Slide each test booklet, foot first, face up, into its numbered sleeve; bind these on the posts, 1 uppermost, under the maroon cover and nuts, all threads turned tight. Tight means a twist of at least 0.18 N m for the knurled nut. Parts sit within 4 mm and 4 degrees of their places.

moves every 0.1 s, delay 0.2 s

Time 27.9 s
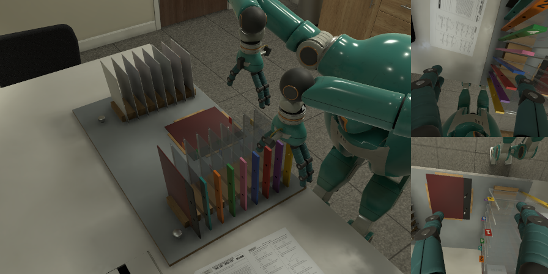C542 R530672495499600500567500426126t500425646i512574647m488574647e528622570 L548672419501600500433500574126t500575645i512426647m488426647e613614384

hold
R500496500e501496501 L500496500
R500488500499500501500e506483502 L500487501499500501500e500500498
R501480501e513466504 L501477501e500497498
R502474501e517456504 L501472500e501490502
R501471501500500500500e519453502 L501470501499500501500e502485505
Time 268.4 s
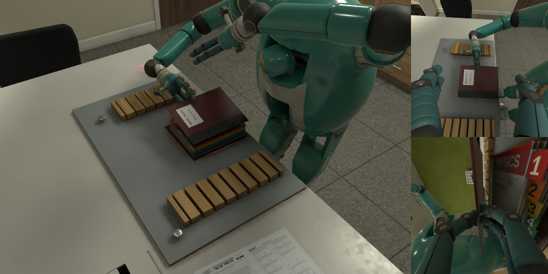C542 R486707530567512426494599511000t500492644i512506646m488506646e496679626 L508640501462570560584500554126t500575645i512426647m488426647e587584420

R500506500
hold
R500501500
hold
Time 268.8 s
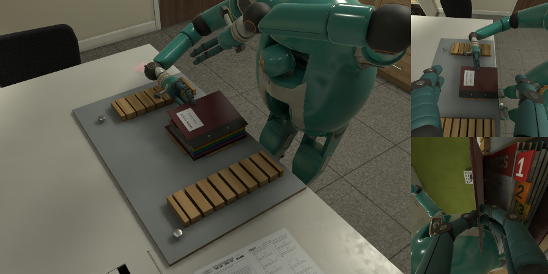C542 R486710530567513427494599512000t500492644i512506646m488506646e496680625 L508640501462570560584500554126t500575645i512426647m488426647e587584420

hold
R500500500501500501500
R500501500502500502500t500520489i500484492m500485492
R501502500505500505500t500507497i500494498m500495498
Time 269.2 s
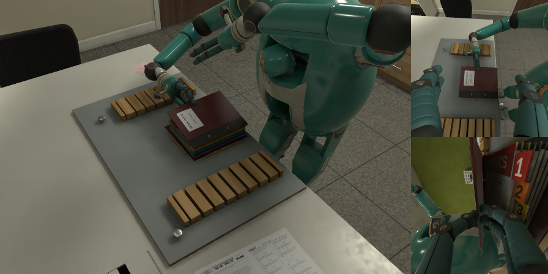C542 R486711530567513427493599512000t500492644i512506646m488506646e496680625 L508640501462570560584500554126t500575645i512426647m488426647e587584420

R501502499508500507500t500499500i500501500m500501500
R501501499510500509500t500498500i500502500m500502500
R501501498511500510500t500497500i500503500m500503500
R502501498511499510500t500496500i500503500m500503500
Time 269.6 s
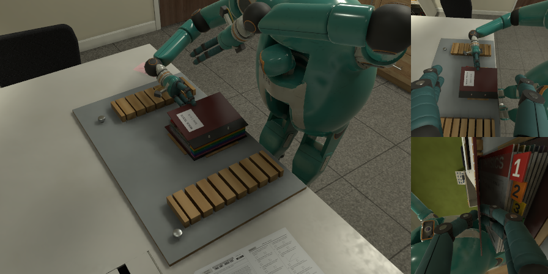C542 R486712530565526429485597521001t500490645i512508646m488508646e495677626 L508640501462570560584500554126t500575645i512426647m488426647e587584420

R501500499510499510500t500497500
R500500500508500508500t500499500i500503500
R500501500505500505500
hold
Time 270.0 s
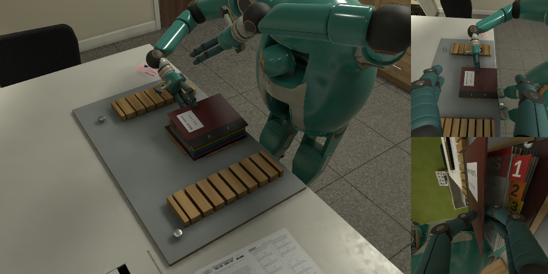C542 R486712530560546435470589536007t500487645i512511646m488511646e491668629 L508640501462570560584500554126t500575645i512426647m488426647e587584420

R500500500i500502500
hold
R500500500
L501500499
R497500504 L505500494
R494499509i500503500 L510500487500499500500
